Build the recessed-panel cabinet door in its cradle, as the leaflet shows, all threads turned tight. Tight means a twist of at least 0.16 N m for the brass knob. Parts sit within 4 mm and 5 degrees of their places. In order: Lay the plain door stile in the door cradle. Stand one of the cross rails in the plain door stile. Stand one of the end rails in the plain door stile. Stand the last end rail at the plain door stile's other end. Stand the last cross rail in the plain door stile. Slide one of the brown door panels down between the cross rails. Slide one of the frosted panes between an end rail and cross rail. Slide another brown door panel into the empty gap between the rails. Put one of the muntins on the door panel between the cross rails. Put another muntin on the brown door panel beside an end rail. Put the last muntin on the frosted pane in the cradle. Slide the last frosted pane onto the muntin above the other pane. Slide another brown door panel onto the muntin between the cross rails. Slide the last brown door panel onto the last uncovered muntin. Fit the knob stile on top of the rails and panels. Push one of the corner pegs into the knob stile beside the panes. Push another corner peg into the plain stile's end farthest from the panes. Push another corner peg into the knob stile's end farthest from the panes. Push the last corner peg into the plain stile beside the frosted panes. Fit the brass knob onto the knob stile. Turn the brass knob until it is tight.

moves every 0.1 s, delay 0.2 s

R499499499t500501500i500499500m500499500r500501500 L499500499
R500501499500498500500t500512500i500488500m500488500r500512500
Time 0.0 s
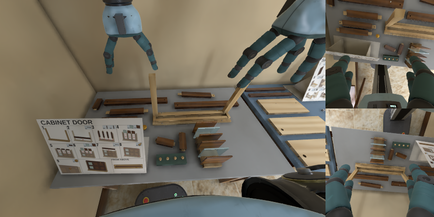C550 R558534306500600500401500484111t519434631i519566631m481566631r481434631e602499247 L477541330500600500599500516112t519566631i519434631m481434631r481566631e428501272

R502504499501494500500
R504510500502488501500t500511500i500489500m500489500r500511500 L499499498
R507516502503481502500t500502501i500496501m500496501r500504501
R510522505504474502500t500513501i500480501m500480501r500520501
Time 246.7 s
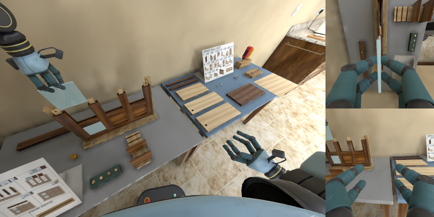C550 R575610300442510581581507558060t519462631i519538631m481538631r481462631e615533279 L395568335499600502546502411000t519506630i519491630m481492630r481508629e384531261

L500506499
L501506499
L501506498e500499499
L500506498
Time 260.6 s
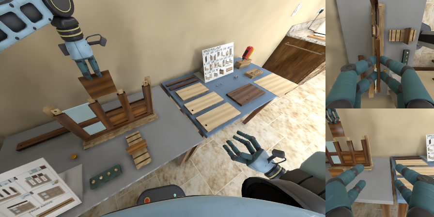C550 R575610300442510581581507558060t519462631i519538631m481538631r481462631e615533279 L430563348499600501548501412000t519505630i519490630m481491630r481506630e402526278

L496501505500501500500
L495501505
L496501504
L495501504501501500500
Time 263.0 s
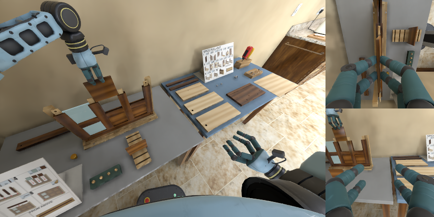C550 R575610300442510581581507558060t519462631i519538631m481538631r481462631e615533279 L427572353500600501546501411000t519505630i519490630m481491630r481506630e402531280

hold
hold
hold
hold
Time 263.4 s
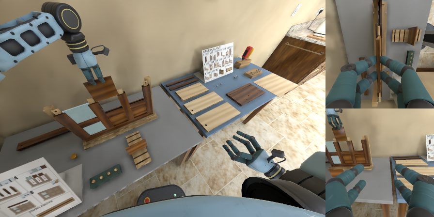C550 R575610300442509581581507558060t519462631i519538631m481538631r481462631e615533279 L427573353500600501546501411000t519505630i519490630m481491630r481506630e402531281

hold
L499499498
L499498499
L499496499
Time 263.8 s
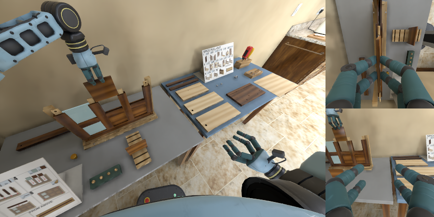C550 R575610300442509581581507558060t519462631i519538631m481538631r481462631e615533279 L427572353500600501546501411000t519505630i519490630m481491630r481506630e402531281

L499495498
L499494498
hold
hold
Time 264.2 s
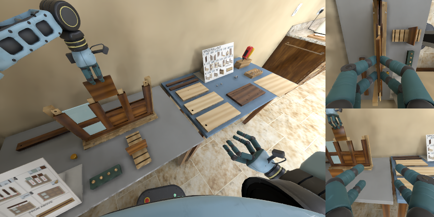C550 R575610300442510581581507558060t519462631i519538631m481538631r481462631e615533279 L427571352500600501546501411000t519505630i519490630m481491630r481506630e402531280

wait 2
L500499499
L500499500500501501500
L500500500
L500503500
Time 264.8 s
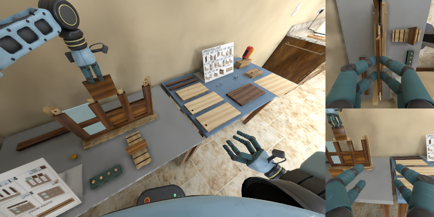C550 R575610300442510581581507558060t519462631i519538631m481538631r481462631e615533279 L427571352500600501546501411000t519505630i519490630m481491630r481506630e403530280

L499505499500500501500
L499506499
L499507498
L499507498
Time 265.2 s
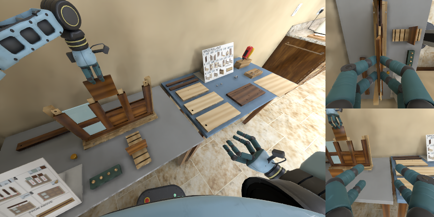C550 R575610300442510581581507558060t519462631i519538631m481538631r481462631e615533279 L427572353499600501546501411000t519505630i519490630m481491630r481506630e403531281

L499506498
hold
hold
hold
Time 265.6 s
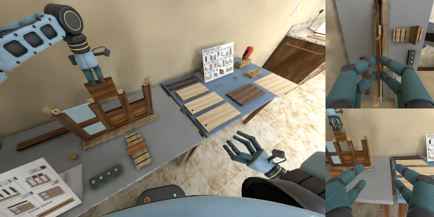C550 R575610300442510581581507558060t519462631i519538631m481538631r481462631e615533279 L427574353498600501546502411000t519505630i519490630m481491630r481506630e403532281

hold
L500503499t500478487i500533477m500535474r500468477
L500507499t500482490i500528482m500531479r500473482
L500515499t500485492i500524486m500527483r500477486
L499522499t500486493i500522488m500525485r500479488
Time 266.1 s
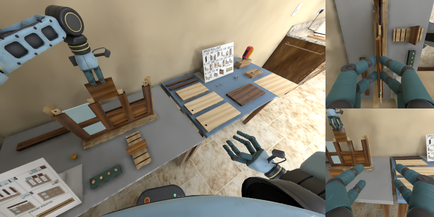C550 R575610300442510581581507558060t519462631i519538631m481538631r481462631e615533279 L427575353498600501546502411000t519505630i519490630m481491630r481507630e402532281

L499528499t500488494i500519490m500523487r500481490
L499530498t500489495i500518491m500521489r500483491
L499532498i500517491m500520489e496511500
L499531498t500490495i500516492m500519490r500484492e497510501
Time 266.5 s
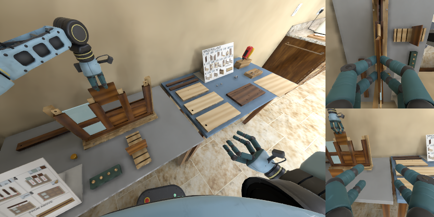C550 R575610300442510581581507558060t519462631i519538631m481538631r481462631e615533279 L427583353498600501546501411000t519506630i519489631m481491630r481507631e401535281

L499529498r500485492e498509501
L499525499t500490496i500515493m500518491r500485493
L499520499
L499514499
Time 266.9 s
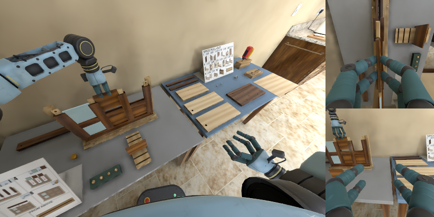C550 R575610300442510581581507558060t519462631i519538631m481538631r481462631e615533279 L427593353498600501546501411001t519506630i519489631m481491630r481508631e400538281

L500510498m500517491
L500508498
L500506498
hold
